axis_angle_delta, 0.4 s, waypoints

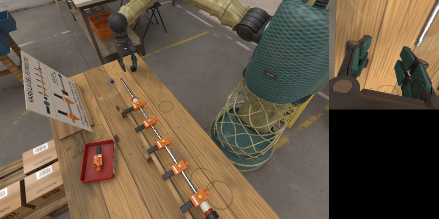R 636 -581 132, 1 1 -100, 98 -18 0, 56. Base. Camera 983 157 734, -38 -48 -79, -75 66 -4

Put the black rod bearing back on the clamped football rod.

position: -5.6 -9.3 -1.1; rotation: -0.75 0.66 -0.09 0.7
